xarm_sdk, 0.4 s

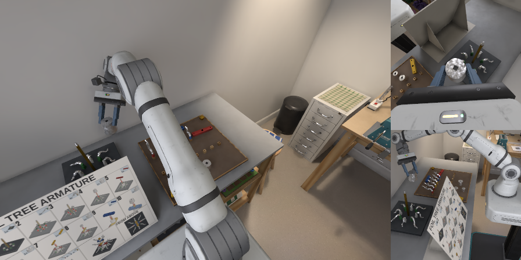R 646 82 253, -49 50 -71, 71 71 1, 48. Base. Camera -10 104 781, 57 -39 -72, -57 -82 0
arm.set_servo_cartesian([646.5, 81.6, 253.3, 179.2, -44.4, 135.7])
arm.set_gripper_position(373)
base.move(0.0, 0.0, 0.0)

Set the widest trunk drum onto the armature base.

arm.set_servo_cartesian([684.0, 148.7, 274.1, 180.0, -45.1, 120.9])
arm.set_gripper_position(343)
base.move(0.1, 0.0, 0.0)
